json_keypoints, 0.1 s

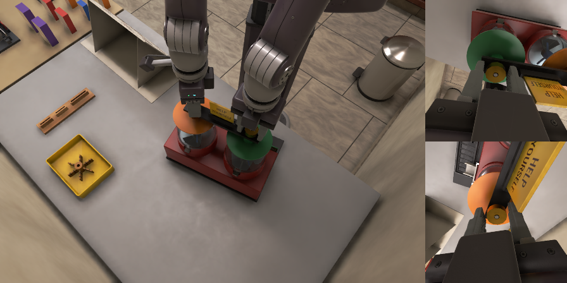R 402 -151 1083, -1 0 -100, 94 33 -1, 39. L 431 -5 1083, 0 0 -100, -20 -98 0, 39. Base. Camera 756 -5 1667, -42 -12 -90, -27 96 0
{"right": {"points": [402.9, -150.9, 1203.1, 373.7, -160.7, 1083.4, 429.7, -141.4, 1082.8]}, "left": {"points": [430.9, -4.5, 1202.8, 425.2, -34.0, 1082.9, 436.8, 24.1, 1082.7]}, "base": [0.0, 0.0, 0.000]}

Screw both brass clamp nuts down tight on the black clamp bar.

{"right": {"points": [401.8, -150.6, 1203.1, 380.1, -172.0, 1083.3, 421.4, -129.5, 1082.9]}, "left": {"points": [431.1, -4.3, 1203.1, 439.2, -33.0, 1083.1, 423.2, 24.0, 1083.0]}, "base": [-0.1, 0.1, 0.000]}
